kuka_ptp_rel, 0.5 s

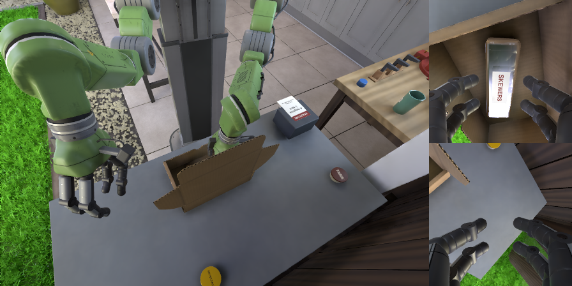R joints 18 -21 73 77 132 132 144, 521 -341 1059, 40 -13 -91, 78 -47 41, 34, tips 18 -25 147, 18 25 147, -18 25 147, -18 -25 147. L joints -33 -10 49 64 146 123 -17, 425 -68 869, -2 -17 -98, 99 -15 1, 57, tips 18 37 146, 18 -36 146, -18 -36 146, -18 36 146. Torso joints 765. Base. Camera 695 -179 1449, -50 18 -85, 31 95 2

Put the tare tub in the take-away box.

R: PTP_REL {A1 0.01, A2 0.23, A3 -0.13, A4 -0.20, A5 0.06, A6 -0.08, A7 0.05}
R: GRIP(34.5)
L: PTP_REL {A1 3.48, A2 -24.03, A3 6.01, A4 29.94, A5 -8.47, A6 -0.58, A7 24.66}
L: GRIP(57.4)
